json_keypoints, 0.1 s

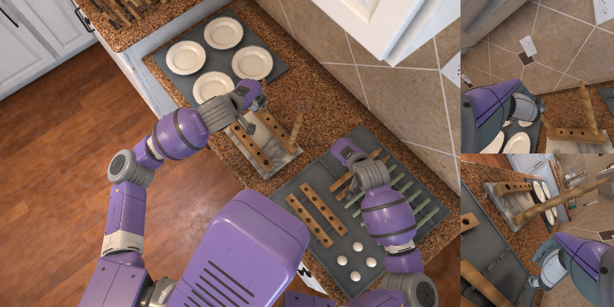R 595 -299 126, 35 -33 -87, 61 79 -6, 26, tips 15 26 124, 24 68 125, 7 68 125, -10 41 66. L 625 6 302, 17 -20 -96, -95 22 -22, 0, tips 35 -65 102, 21 -42 64, 5 -40 64, -10 -38 59. Base. Camera 192 -50 1118, 31 12 -94, 22 -98 -5
{"right": {"points": [552.5, -258.7, 230.8, 580.9, -317.1, 127.3, 609.0, -280.4, 124.6], "thumb": [14.5, 26.4, 123.9], "index": [24.1, 67.7, 125.1], "middle": [6.5, 67.5, 125.4], "ring": [-9.9, 40.6, 66.1]}, "left": {"points": [603.9, 29.8, 417.8, 615.2, 8.3, 299.8, 634.2, 3.8, 304.1], "thumb": [34.7, -65.1, 101.8], "index": [21.0, -41.8, 63.6], "middle": [4.9, -40.4, 63.9], "ring": [-10.0, -37.9, 58.6]}, "base": [0.0, 0.0, 0.000]}

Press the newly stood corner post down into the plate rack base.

{"right": {"points": [560.6, -298.4, 219.5, 572.2, -347.1, 108.0, 601.3, -310.7, 104.9], "thumb": [14.7, 26.3, 123.9], "middle": [6.5, 67.3, 125.3], "ring": [-9.9, 40.2, 65.7]}, "left": {"points": [599.6, -21.5, 422.5, 612.0, -36.0, 303.6, 631.1, -40.1, 307.8], "thumb": [34.2, -65.8, 101.3], "index": [21.0, -41.7, 63.7], "middle": [4.9, -40.4, 63.8], "ring": [-9.9, -37.4, 59.2]}}
